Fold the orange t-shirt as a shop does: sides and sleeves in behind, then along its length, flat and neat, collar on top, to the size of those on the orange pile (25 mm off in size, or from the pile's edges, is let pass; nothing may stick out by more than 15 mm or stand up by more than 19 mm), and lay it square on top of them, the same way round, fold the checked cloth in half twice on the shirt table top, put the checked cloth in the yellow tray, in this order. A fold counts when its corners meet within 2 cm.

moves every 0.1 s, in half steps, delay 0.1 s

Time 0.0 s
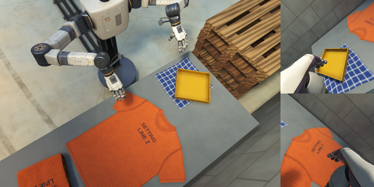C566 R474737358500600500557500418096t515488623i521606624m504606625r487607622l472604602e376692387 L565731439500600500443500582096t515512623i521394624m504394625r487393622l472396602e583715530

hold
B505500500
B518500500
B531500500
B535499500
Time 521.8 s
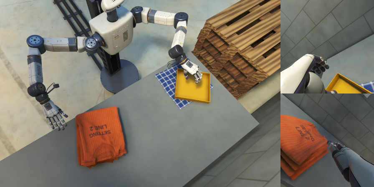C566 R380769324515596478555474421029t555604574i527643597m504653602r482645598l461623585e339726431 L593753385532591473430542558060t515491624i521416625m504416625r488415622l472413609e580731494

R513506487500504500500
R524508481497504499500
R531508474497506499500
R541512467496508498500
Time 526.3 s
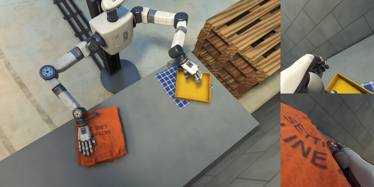C566 R424801288511590457523456413029t555605574i527644596m505654601r483646596l461623585e359745388 L593753385532591473430542558060t515491624i521416625m504416625r488415622l472413609e580731494

Rt501499501m500499502r499498502
Ri500499502
hold
Rm500499501
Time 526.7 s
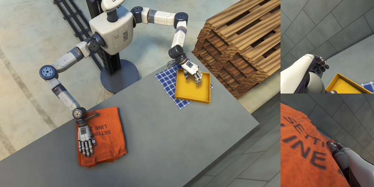C566 R424800288511590457523455413030t555604574i527644596m505654602r482645597l461623585e359744388 L593753385532591473430542558060t515491624i521416625m504416625r488415622l472413609e580731494

R500504500r499499502
hold
R497504499503500501500
R495506499i499499500m499499501
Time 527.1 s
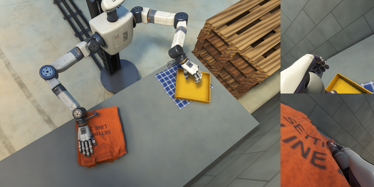C566 R424800288511590457523455413029t555604574i527644597m505654602r482645597l461623585e359744388 L593753385532591473430542558060t515491624i521416625m504416625r488415622l472413609e580731494

R492506498r500499502
R489506497i499499499
R486506496
R486506496
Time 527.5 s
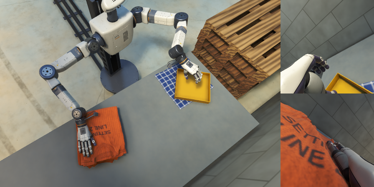C566 R423800288511590457523456413029t556604574i526643596m504654602r482645598l461623585e359744388 L594753385532591473430542558060t515491624i521416625m504416625r488415622l472413609e580731494

R488506495i500498502r500498501
R488506495i500498503r500499500
Rm499498502r500500499
R492506498r500501498
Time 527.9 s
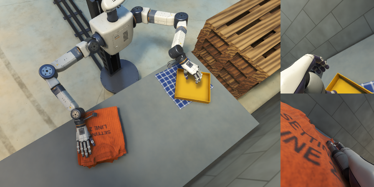C566 R422800287511590457523456413029t556604574i527643597m505654602r482643599l461623585e359743389 L594753385532591473430542558060t515491624i521416625m504416625r488415622l472413609e580731494

Rt499500500i499500501
hold
Rr500501499
Rt499500500
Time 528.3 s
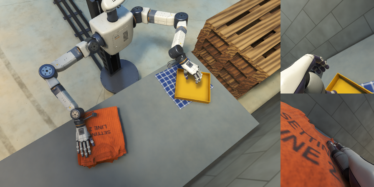C566 R421800287511590457523456413029t555604574i526644597m505653602r482645597l461623585e359743389 L593753385532591473430542558060t515491624i521416625m504416625r488415622l472413609e580731494

hold
Ri500499501
R496506498m498498502
R494506497t500500501r501500501
R491506496m497498502
R490506494
R490506494
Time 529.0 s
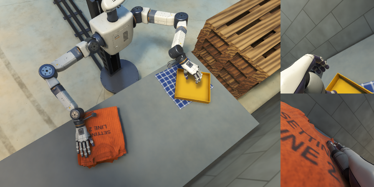C566 R421800287511590457523456413029t556604574i527643597m505653602r482645597l461623585e358743389 L594753385532591473430542558060t515491624i521416625m504416625r488415622l472413609e580731494

R490506494
R487506494t498500501
R487506494m498499502
hold
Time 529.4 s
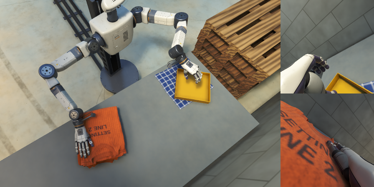C566 R419800286511590457523456413029t556604574i527643597m504653602r482645598l461623585e358743389 L594753385532591473430542558060t515491624i521416625m504416625r488415622l472413609e580731494

Rt499501500
hold
hold
Rt499500500
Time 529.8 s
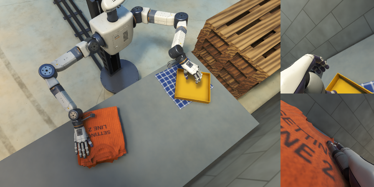C566 R418800286511590457523456413029t556604574i527643597m504654602r483645598l461623585e358742389 L594753385532591473430542558060t515491624i521416625m504416625r488415622l472413609e580731494

hold
hold
R495506499502504499500t498501501m499498501
R494508497t497501501
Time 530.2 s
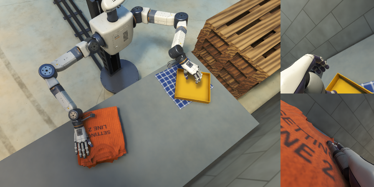C566 R418800286511590457523456413029t556604574i527643597m504654602r483645598l461623585e358742389 L593753385532591473430542558060t515491624i521416625m504416625r488415622l472413609e580731494

R494508497501506502500t500500501
R494506497501506502500t500500501m499498501
R492506498503508501500t501499501
Rt501499500
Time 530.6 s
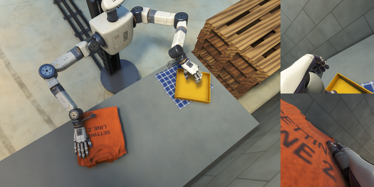C566 R418800285510590457521456413029t556604575i527643597m504653602r483645598l461623585e358743389 L594753385532591473430542558060t515491624i521416625m504416625r488415622l472413609e580731494

R494506497502504499500t498500500m500498503
Rm500497504
R496504498m499498504
R497500499t499500501m499499502
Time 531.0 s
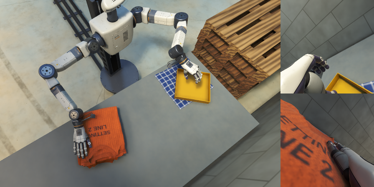C566 R417800285509590457519456412029t555604574i527644597m505652602r483645598l461623585e358743389 L593753385532591473430542558060t515491624i521416625m504416625r488415622l472413609e580731494

R499496498
R499494498m499500501
R499492498m499500500
R497488499i499500501
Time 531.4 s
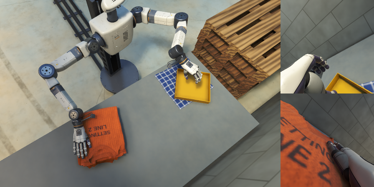C566 R417800285509590457518456412029t555604575i527643597m504653603r483645598l461623585e358742389 L593753385532591473430542558060t515491624i521416625m504416625r488415622l472413609e580731494

R499474498t501500500m500500499
R500462500i500500499m500501499
R500454500
R498452504
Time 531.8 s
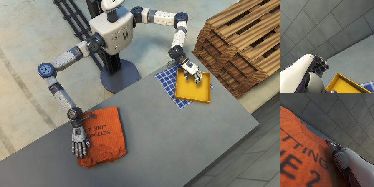C566 R417794285509590457518456412029t556604575i526643598m504653602r483645598l461623585e358741390 L593753385532591473430542558060t515491624i521416625m504416625r488415622l472413609e580731494

R483454519504498502500i500499500
R468454535508494502500i500499500
R458456546511492503500i501503496
R456458547511492503500
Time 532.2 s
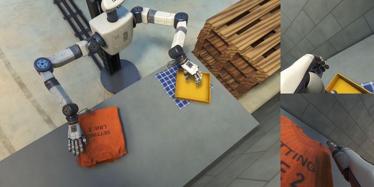C566 R412784290509591461521460411027t556604575i526638603m504653602r483645598l461623585e355733394 L593753385532591473430542558060t515491624i521416625m504416625r488415622l472413609e580731494

R456460547511492503500
R458460546513492502500
R459456548513492502500e515404549
R459454545511494503500i500503496
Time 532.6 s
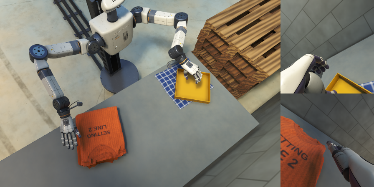C566 R403776299509595469527467409028t556604575i527641601m504653602r483645598l461623585e354714404 L593753385532591473430542558060t515491624i521416625m504416625r488415622l472413609e580731494

R458456546511494503500i500499500
R459462545511494503500i500503496
R475478529507494500500
R490492511
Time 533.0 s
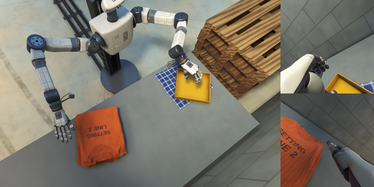C566 R395768309508596475531474409027t556604575i526639602m504653602r483645598l461623585e352706415 L593753385532591473430542558060t515491624i521416625m504416625r488415622l472413609e580731494

hold
hold
hold
R510502497i500499500
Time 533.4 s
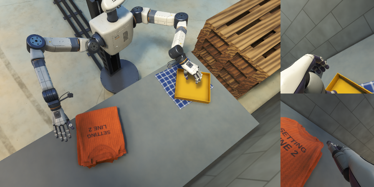C566 R395767309508597476532475409028t556604575i526641601m504653602r483645598l461623585e350708416 L594753385532591473430542558060t515491624i521416625m504416625r488415622l472413609e580731494

R523504491499500498500i500503496
R539508487499498498500
R548512483497498499500
R561512478496496498500e532482460
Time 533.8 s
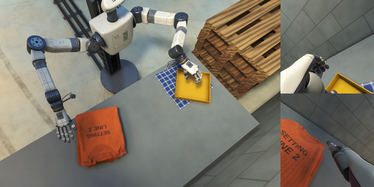C566 R400768307509597475532474409028t556604575i526640601m504653602r483645598l461623585e352707413 L593753385532591473430542558060t515491624i521416625m504416625r488415622l472413609e580731494

R571514474495496499500e539484452
R576514471495496499500i500499500e538494450
R579516472495496499500i501503496e527512451
R579516472496496498500e517532450
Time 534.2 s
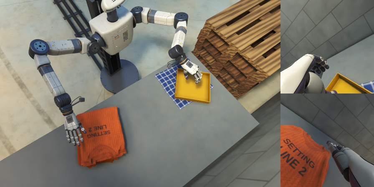C566 R414771302511596473535471411027t556604575i526639602m504653602r483645598l461623585e359705404 L593753385532591473430542558060t515491624i521416625m504416625r488415622l472413609e580731493

R578514470495496496500
R578514470494496497500
R576514471495496499500
R576516471495496499500i500499500e522558450
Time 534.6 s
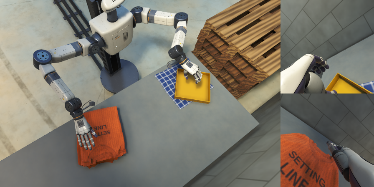C566 R431774296513594470537467413028t556604575i527641600m504653602r483645598l461623585e363714394 L593753385532591473430542558060t515491624i521416625m504416625r488415622l472413609e580731493

R574518472494498497500i500503496e534538452
R574522475494498497500i500503496e544518456
R575528477494496497500
R574536480494494497500
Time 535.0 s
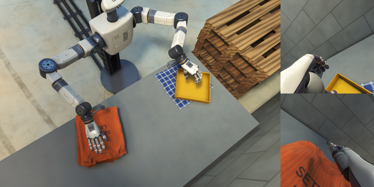C566 R446778291515593467538464415028t556604575i526640601m504653602r483645598l461623585e369721384 L593753385532591473430542558060t515491624i521416625m504416625r488415622l472413609e580731493

R570542482494494497500
R559544486494496497500
R545538490495498496500
R532530495496498498500
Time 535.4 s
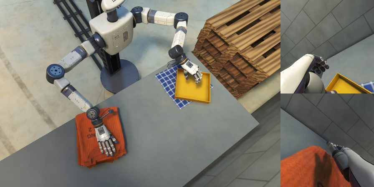C566 R459787287517592464540460418028t556604575i526640601m504653602r483645598l461623585e380723376 L593753385532591473430542558060t515491624i521416625m504416625r488415622l472413609e580731493

R524522497496498498500
R513512499
hold
hold
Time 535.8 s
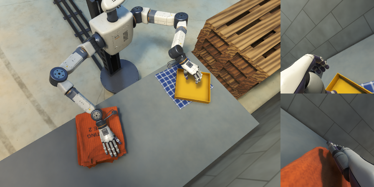C566 R463790287519591462540458419028t556604575i526640601m504653602r483645598l461623585e384727373 L593753385532591473430542558060t515491624i521416625m504416625r488415622l472413609e580731494

hold
R500502500
R500508500
R497512499
R497512499
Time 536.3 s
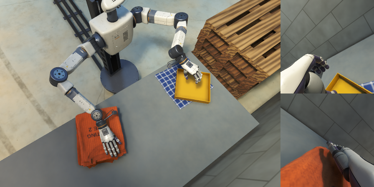C566 R463791287519591462540458419028t556604575i526640601m504653602r483645598l461623585e384727373 L593753385532591473430542558060t515491624i521416625m504416625r488415622l472413609e580731494

R500512500
R500512500
R500514500
R500514500500498500500
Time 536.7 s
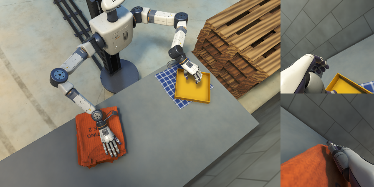C566 R463794287519591462540458419028t556604575i526640601m504653602r483645598l461623585e384729372 L593753385532591473430542558060t515491624i521416625m504416625r488415622l472413609e580731494

R500512500
R500512500
R500512500
R500512500
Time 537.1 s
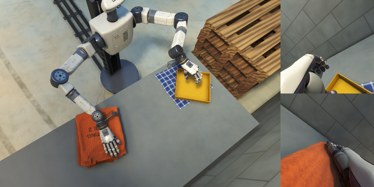C566 R463796287519591462541458419028t556604575i526640601m504653602r483645598l461623585e384730372 L593753385532591473430542558060t515491624i521416625m504416625r488415622l472413609e580731494

R500512500e508494498
R500512500
R500510500
R498514501501500502500i500499500
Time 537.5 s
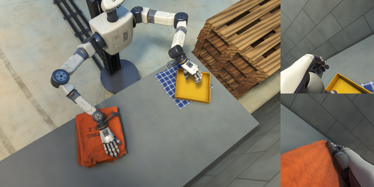C566 R463798287519591462541457419028t556604575i526641601m504653602r483645598l461623585e385730372 L593753385532591473430542558060t515491624i521416625m504416625r488415622l472413609e580731494

R498514501i501503495e508496498
R500514500i500500499e510496497
R500514500t500500499i501504494e508496498
Ri500501497
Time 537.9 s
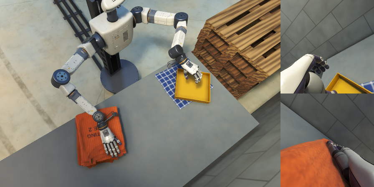C566 R463800287519590462541457419028t556604575i526642599m504653602r483645598l461623585e386730371 L593753385532591473430542558060t515491624i521416625m504416625r488415622l472413609e580731494

Ri501501496
Ri500501496
R500508500i501502494
Rt501500501r499500500
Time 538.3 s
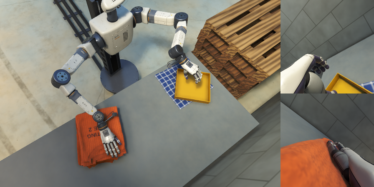C566 R463801287519591462541458419029t555604573i527644595m504654602r483645597l461623585e387730371 L593753385532591473430542558060t515491624i521416625m504416625r488415622l472413609e580731494

Ri500500501m501500500
Ri499498504r499499500
Rm501499500
Ri500498504
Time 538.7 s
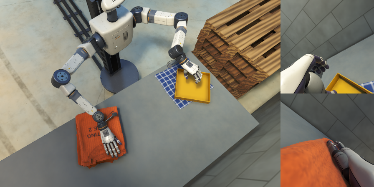C566 R463801287519591462541458419030t556604574i527644595m504654602r482645597l461623585e387730371 L593753385532591473430542558060t515491624i521416625m504416625r488415622l472413609e580731494

Rt500499501
Rr500499501
hold
hold
R500496500t501499501r500500501
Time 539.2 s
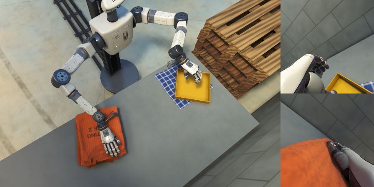C566 R463801287519591462541458419029t555604574i527644597m505653601r482645597l461623585e387730371 L593753385532591473430542558060t515491624i521416625m504416625r488415622l472413609e580731494

R500484500i499499501
R502468503499500503500
R506452506500502504500
R511438514502504508500t500501500i500501499
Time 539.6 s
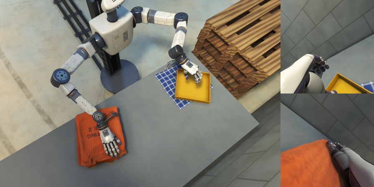C566 R463798287519591463541458419029t556603575i527643598m505653602r482645598l461623585e387727372 L593753385532591473430542558060t515491624i521416625m504416625r488415622l472413609e580731494

R519430524503506512500m499500500
R527432538504506519500
R529440545506508522500t500500499
R533450552506512526500t500500499
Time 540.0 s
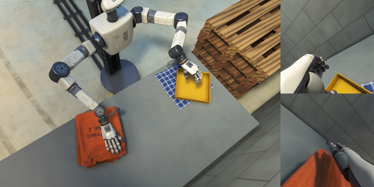C566 R466785292510593463541463417029t556604575i526644597m504653602r482645598l461623585e392713375 L593753385532591473430542558060t515491624i521416625m504416625r488415622l472413609e580731494

R535460556507512528500e563432521
R536472560507512531500e550462510
R534484561508510533500e542484501
R531498561508508533500e543496493
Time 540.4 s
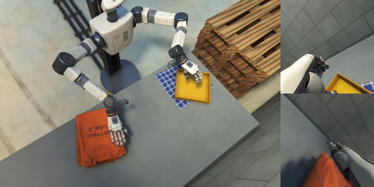C566 R472776303490594467540474412029t556604574i526644597m504653602r482645598l461623585e403699379 L594753385532591473430542558060t515491624i521416625m504416625r488415622l472413609e580731494

R530508559508508533500e545504490
R528518560507508531500e546514484
R526524559507508531500e550520482
R521532559507506531500e553526480
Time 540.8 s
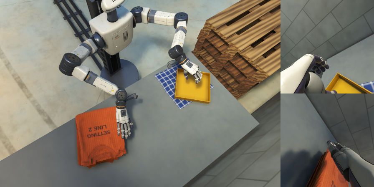C566 R477777315467590473539487409029t556604574i526644597m504653602r482645598l461623585e412700377 L593753385532591473430542558060t515491624i521416625m504416625r488415622l472413609e580731493

R520536558505506532500e553530480
R519534552505504527500e552532481
R517528544504504523500e545530485
R512522532506504518500e536524490
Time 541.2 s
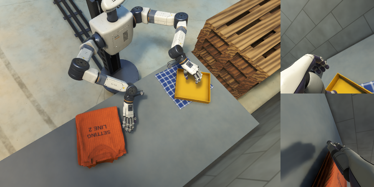C566 R480783327448582478537498407029t556604574i526644597m504653602r482645598l461623585e422705373 L593753385532591473430542558060t515491624i521416625m504416625r488415622l472413609e580731494

R508516521503502512500e525516495
R504508511501502506500e514510496
hold
hold
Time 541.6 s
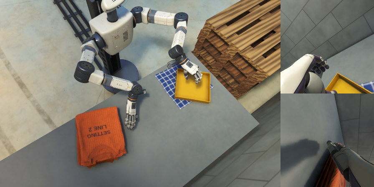C566 R482786333440577480535504406029t556604574i526644597m504653602r482645598l461623585e428709372 L593753385532591473430542558060t515491624i521416625m504416625r488415622l472413609e580731494

hold
Rt503498502i500498502m500500501
Rt518482511i499490510m501494506r501492508l500498502
Rt521454530i499481518m502482515r502455523l501481514
Rt501426543i498472521m502469518r506410506l511439515
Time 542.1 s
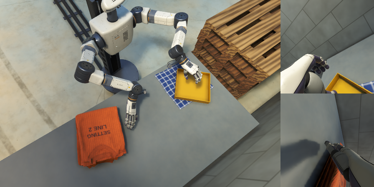C566 R482786333440577481535504406033t566595580i526638602m504650605r483640602l461622586e428709371 L593753385532591473430542558060t515491624i521416625m504416625r488415622l472413609e580731494

Rt459409542i498473518m502463517r507408467l517421486
Rt444426524m501476509r505440450l514438462
Rt456455506i499490504m500483504l511474463
Rt476480497i500495502l506497483
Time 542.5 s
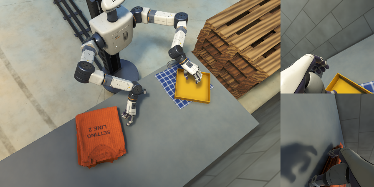C566 R482786333440577481535504406094t532501626i524609623m507613624r490541576l477540571e428709371 L593753385532591473430542558060t515491624i521416625m504416625r488415622l472413609e580731494

Rt490491497r500500494l502500494
Rt494496499r500501495l501500496
Rl501500498
Rl500500499
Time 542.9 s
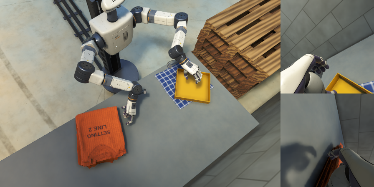C566 R482786333440577481535504406096t516488623i524606624m506606625r490540567l479539561e428709371 L593753385532591473430542558060t515491624i521416625m504416625r488415622l472413609e580731494

Rt499500500l500500499
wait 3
Rr500499500l501500501
Rr500500503l501500502
Rr499500503l500500502
Rr499500503l500500502
Rr499500503l500500502
Rl500500502
